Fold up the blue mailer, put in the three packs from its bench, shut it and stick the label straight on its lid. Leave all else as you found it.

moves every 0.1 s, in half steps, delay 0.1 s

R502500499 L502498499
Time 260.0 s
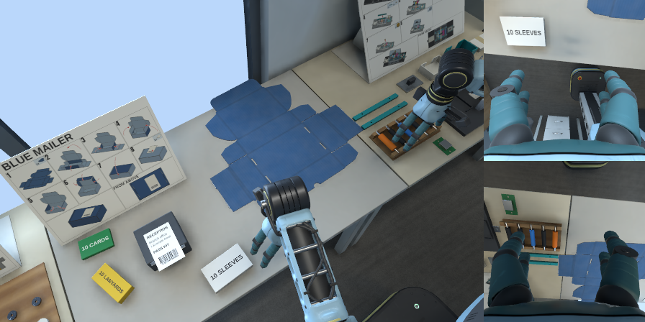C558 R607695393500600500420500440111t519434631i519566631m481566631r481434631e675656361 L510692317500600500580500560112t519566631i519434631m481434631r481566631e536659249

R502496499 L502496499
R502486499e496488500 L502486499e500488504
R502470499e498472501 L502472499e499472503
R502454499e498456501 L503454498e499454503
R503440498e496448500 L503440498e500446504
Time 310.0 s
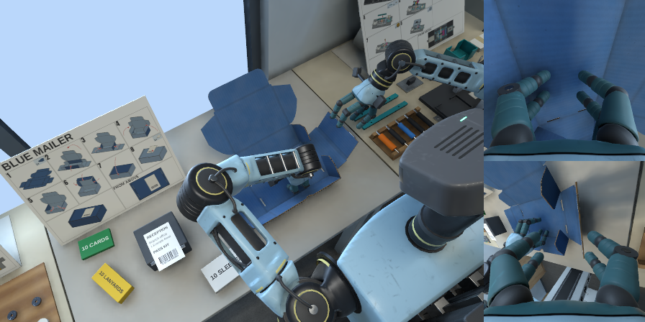C558 R564703410455587479582550529067t518458631i519541631m481541631r481458631e658667393 L521736383490594532453467582039t519527631i519472630m481468631r481528631e471649327

R470516406492596467500i500501500m500501500 L493522500490500473500m500488501
R469516404492598467500 L493520500492500472500i500475502m500492501
R469516407492598467500 L493520500492502472500m500497500
R467518408493598469500 L493520500492502472500m500508499
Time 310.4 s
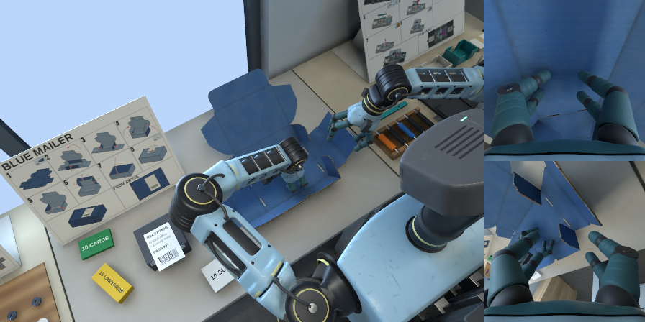C558 R559705393468595499591530472069t518457631i519543631m481542631r481457631e653665397 L521737383506597524449482584039t519527631i519473630m481457633r481528631e466652323

R467520408493598469500 L493520500492502472500m500513498
R467524408493594469500e358482540 L494520499493500474500m500513498
R465548420494580475500 L496520498496500482500i500475502m500509499
R461578437498560482500
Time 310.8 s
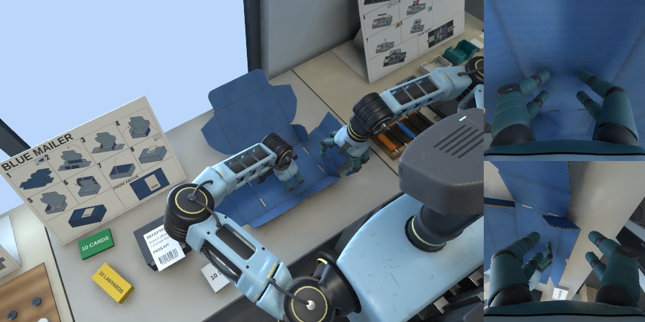C558 R555708381485599507571516432069t518457631i519543631m481543631r481457631e633663405 L520737384519596518448494585040t519527631i519472630m481467631r481528631e462657320

R461606456502536492500 Li500476502
R461614475
R462596507497506499500 Li500477502
R460568538487502494500 Li500478502
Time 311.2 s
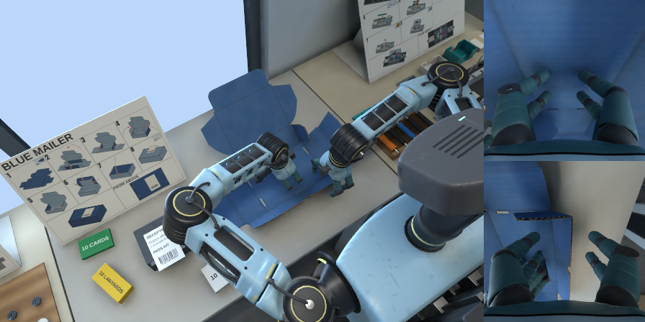C558 R548725372496599510551511415069t518457631i519543631m481543631r481457631e616667407 L519737384523596517448498586041t519527631i519470631m481472631r481528631e462658319

R460538557472500484500
R463518562459500478500
R467514558459500478500
R471520548466500483500 Li500478501
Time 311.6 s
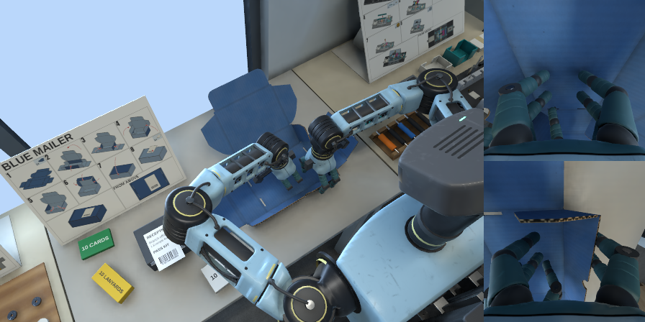C558 R542732379503600498551496414070t518457631i519543631m481543631r481457631e612672406 L519737384523596517448498586040t519527631i519471632m481472631r481528631e462658319

R480536533480500491500
R490546518 Li500479501
R497538507
hold
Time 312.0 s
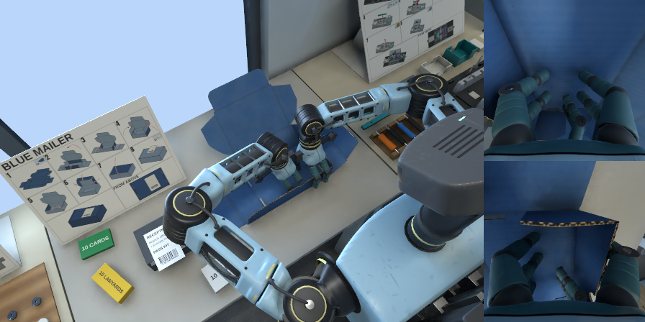C558 R539736385511598482550479416070t518457631i519543631m481543631r481457631e608676405 L519737384523596517448498586041t519527631i519471632m481472631r481528631e462658319

R502520499
Rr500498501 Li500479502
Rt501497501r500497501
Rt501496501m500499499
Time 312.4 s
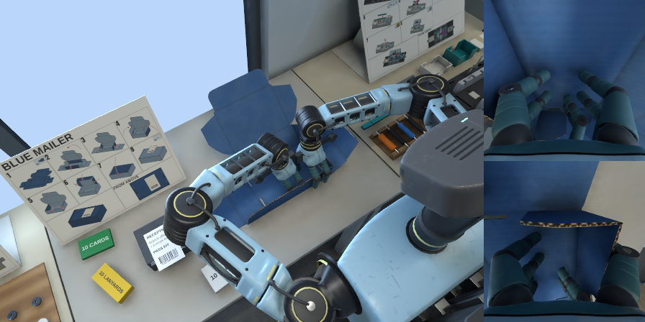C558 R538737385510598484550482415068t518459630i519543631m481544631r481459630e608676405 L519737384523596517448497586040t519527631i519472631m481472631r481528631e462658319

R502518499 L483506487501500502500
Rt501495501r500496502 L453480473497500507500
Rm500499500r500495501 L415468456495500508500i500480501
Rt501494501i500499500r500494501 L388466447498500504500i500494500
Rt501493501 L373478442497502499500i500513498e447490391
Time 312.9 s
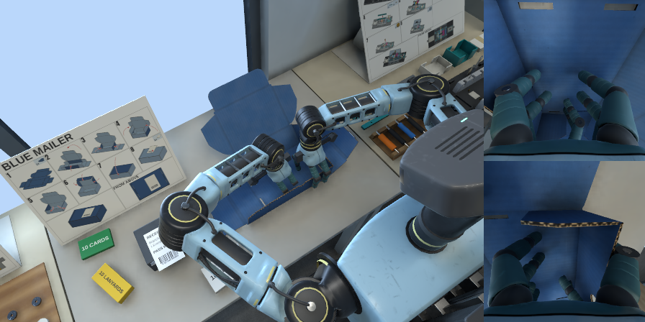C558 R538737386509598485550482415067t518460631i519544631m481543630r481460631e608676405 L513735381521597515448498586056t519527631i519455633m481472631r481528631e459657314

Rt501493501m500499501r500493501 L365490440498502497500i500517498
Rt500492500 L361498445i500515498
Rr500493501 L358504451496500498500
Rt500492500 L357508461496500500500
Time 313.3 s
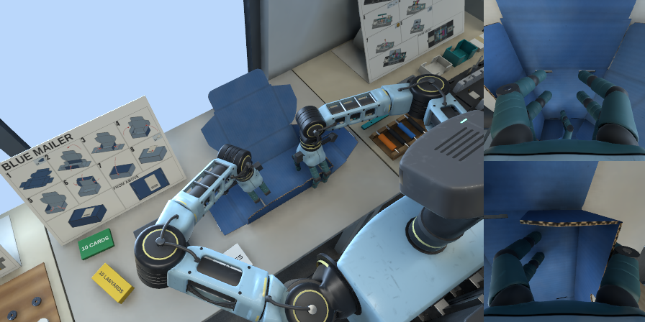C558 R538737385509598485550483415068t519459632i519543631m481543631r481459631e608676405 L492732371522596515449499586043t519527631i519468632m481472631r481528631e451656297

Rt500492500r500492500 L357512473495500503500
Rt500491500 L369518505491500512500
L390526551484500524500e516494572
Rm500500501r500492500 L434528592482500532500e533492627
